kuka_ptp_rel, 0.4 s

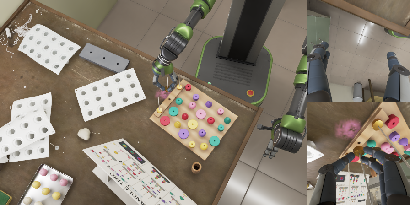R joints 13 -6 104 -20 -62 -109, 516 -313 93, 35 24 -91, -34 94 11, 14, tips 0 -17 145, 12 19 147, -12 10 144. L joints -5 46 30 4 -116 6, 627 163 94, 0 0 -100, -100 0 0, 126, tips 0 75 145, 12 -74 147, -12 -74 147. Torso joints 691. Camera 1074 -137 1357, -35 -16 -92, -28 96 -6

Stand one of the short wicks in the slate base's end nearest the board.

R: PTP_REL {A1 14.90, A2 0.77, A3 0.98, A4 10.30, A5 1.35, A6 -16.43}
R: GRIP(0.0)
R: SET_thumb({thumb_x 0.0, thumb_y 2.6, thumb_z -1.0})
R: SET_index({index_x 0.0, index_y -0.1, index_z -0.1})
R: SET_middle({middle_x 0.0, middle_y -0.8, middle_z -0.3})
L: PTP_REL {A1 0.01, A2 0.19, A3 -0.40, A4 -0.01, A5 0.19, A6 -0.03}
